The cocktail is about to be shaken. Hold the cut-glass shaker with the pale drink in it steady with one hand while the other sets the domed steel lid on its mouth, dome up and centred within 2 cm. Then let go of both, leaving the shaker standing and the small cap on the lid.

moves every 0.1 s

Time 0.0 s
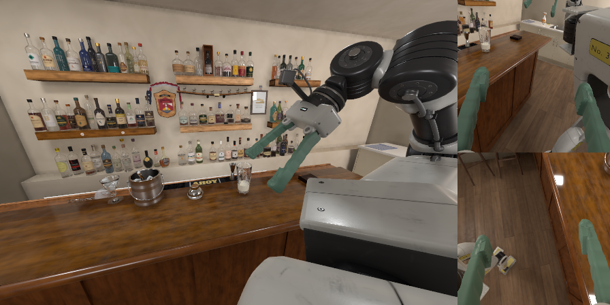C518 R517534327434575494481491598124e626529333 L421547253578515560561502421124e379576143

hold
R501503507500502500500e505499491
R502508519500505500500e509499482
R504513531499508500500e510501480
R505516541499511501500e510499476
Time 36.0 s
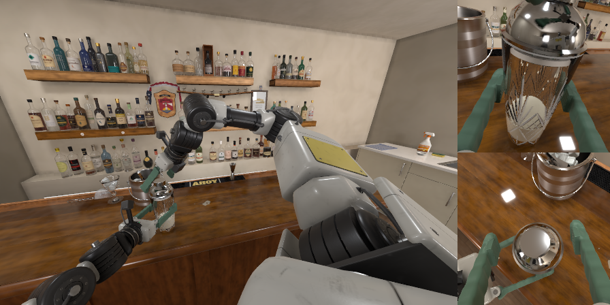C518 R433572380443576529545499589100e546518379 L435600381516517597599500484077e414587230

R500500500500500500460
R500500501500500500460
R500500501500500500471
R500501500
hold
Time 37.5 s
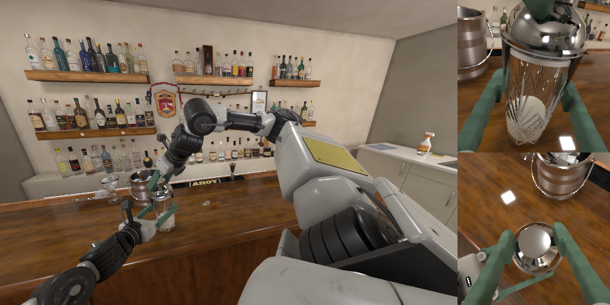C518 R433574381442575530545499589054e546519379 L435601381516517597599500484077e414587230

R501515501
R501518501
R501519501
R501522501
R499501502500500500500 L499501502
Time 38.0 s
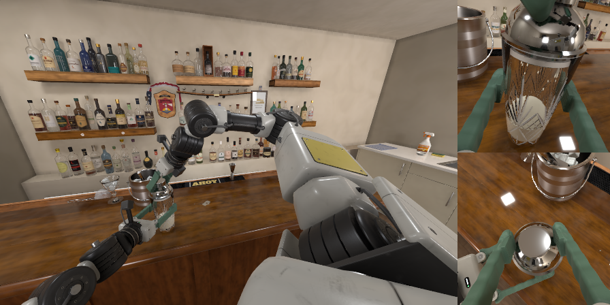C518 R432575381441575531545498589055e546520380 L435601382516517597599500484077e414587231

R500501501498500498500
R499502502498500499500
hold
hold
hold
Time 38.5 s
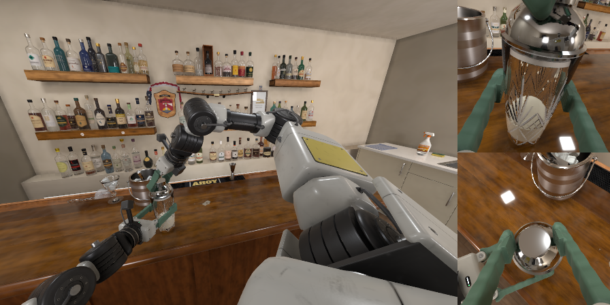C518 R433574381442576530545498589054e546519380 L435600381516517597599500484077e414587230

R500502501499500500540 L499501502500500500540
R501502501499500499540 L499501501500500500540
R501502501499500499540 L499501502500500500540
R499502500499500500540 L499500502500500500540
R499500500500500500540 L500500500500500500530
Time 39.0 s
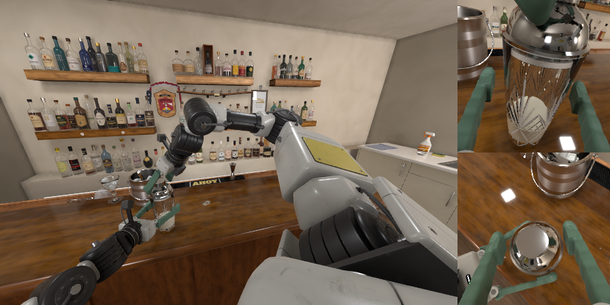C518 R433575380443576529545499589090e546519379 L435601382516517597599500484115e414587230

R500500500500500500540 L500500499
R500500499500500500527
hold
R500501501
R500509501 L499499491
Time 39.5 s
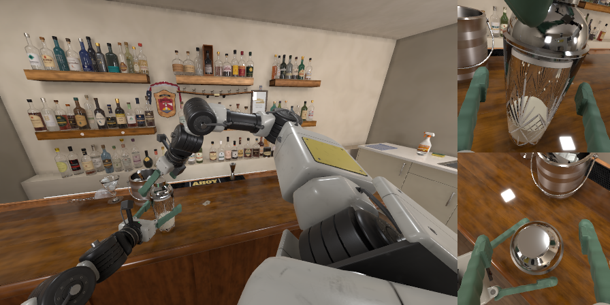C518 R433575380443576529545499589124e546519379 L435600381516517597599500484124e414587230

R500521500 L497497478
R500531499500500501500 L493495466
R499536500e503515504 L492492458
R500536500499500501500e504514504 L493492453
R500531500e503514504 L493492453
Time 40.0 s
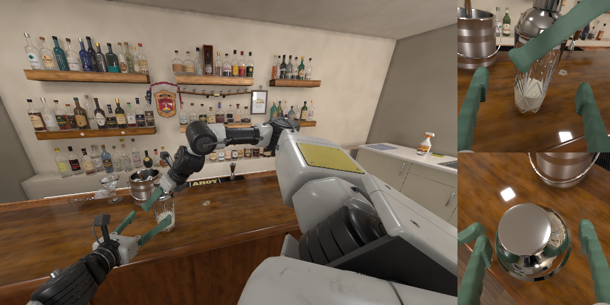C518 R433593381442576529545500589124e547526381 L432597360515517597599500485124e401592213

R501524500e501511502 L493493458
R500516500500500501500 L494494463
R500509500 L496494471
L497497478
L498498487
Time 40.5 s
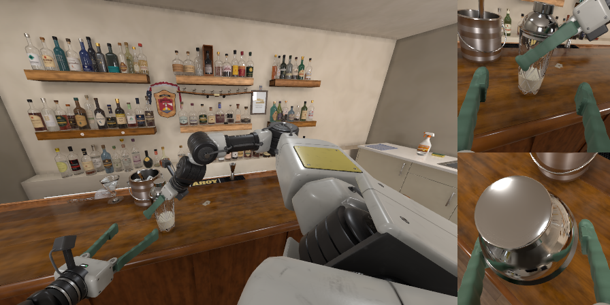C518 R433599381441575529545501589124e547530382 L429594343515517597599500484124e393594197

hold
hold
hold
R500501500500500500460
R500500500500500500460
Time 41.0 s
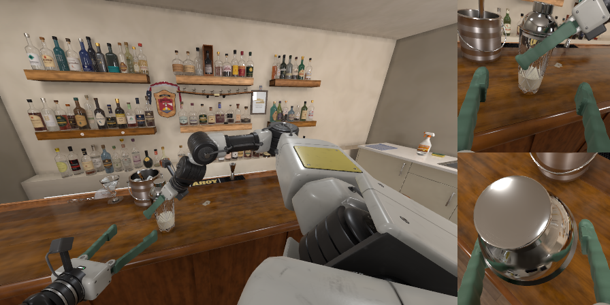C518 R433599381441575529545501589121e547530382 L429594343516517597599500484124e392594196

R500500500500500500460
R500500500500500500460
R500501500500500500460
R500500500500500500470
hold
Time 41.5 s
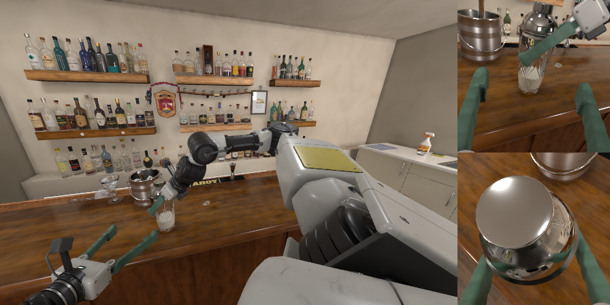C518 R433599381441575529545501589086e547530382 L429594343516517597599500484124e392594196

hold
hold
R502492502
R504481504
R513472511500501500500
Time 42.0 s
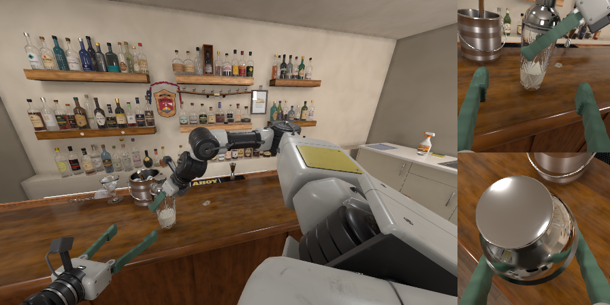C518 R435594382441576529545501589086e549529381 L429594343516517597599500484124e392594195

R526471518500502500500
R536481524500503501500
R540492529501504501500
R541498532501505501500
R541498532500505500500
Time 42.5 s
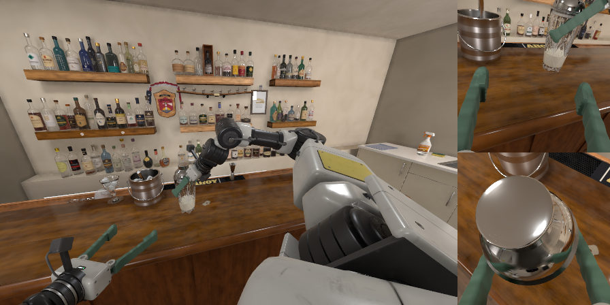C518 R455588397443575533551501586086e568535379 L429594343516517597599500484124e392594195

R540498530500505500500
R541498530501506500500
R541498531501506500500
R542498531500506500500
R541498531500506500500
